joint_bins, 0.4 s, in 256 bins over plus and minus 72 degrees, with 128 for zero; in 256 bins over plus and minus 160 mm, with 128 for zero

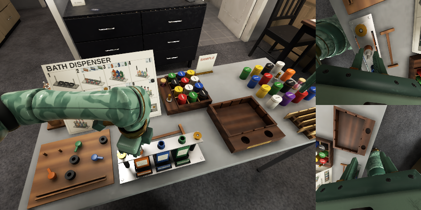R joints 132 78 -114 109 -121 118 -145, 415 -424 310, 1 1 -100, -71 -71 -1, 59. L joints 76 25 -84 124 112 -121 -147, 340 59 152, 0 0 -100, 96 -26 0, 26. Torso joints 312. Base. Head 0 51. Camera 152 0 592, 63 0 -78, 0 -100 0

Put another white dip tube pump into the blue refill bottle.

128 128 128 128 128 128 128 137 133 128 128 129 133 128 130 59 128 128 128 128 128 128
